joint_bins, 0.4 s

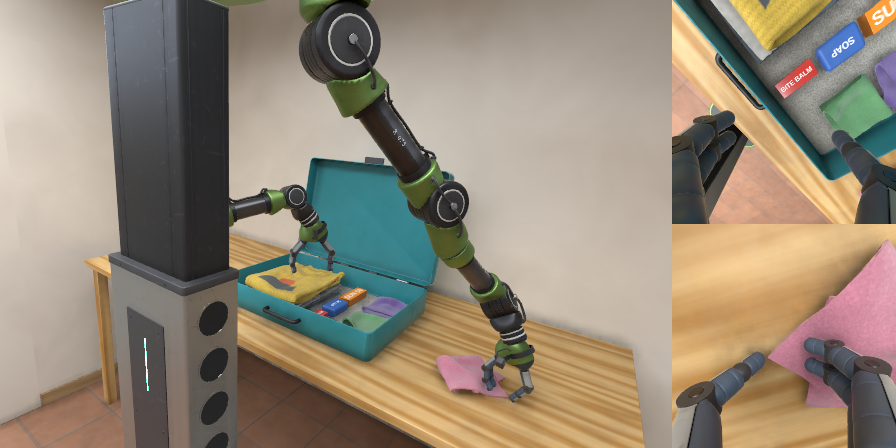R joints 34 36 11 -49 -43 -78, 465 -535 19, 2 10 -99, 17 98 10, 39, tips 0 -28 145, 12 28 146, -12 28 146. L joints -24 -14 115 14 -63 159, 398 58 225, 0 0 -100, 73 -68 0, 99, tips 0 59 146, 12 -57 146, -12 -57 146. Torso joints 828. Base. Camera -517 -642 636, 81 54 -23, 57 -82 6

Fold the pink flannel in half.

128 131 122 129 131 129 18 128 145 122 128 116 125 128 116 125 128 128 128 128 128 128 202 128 128 128 128 128 128 128 128 128 128 128 128 128
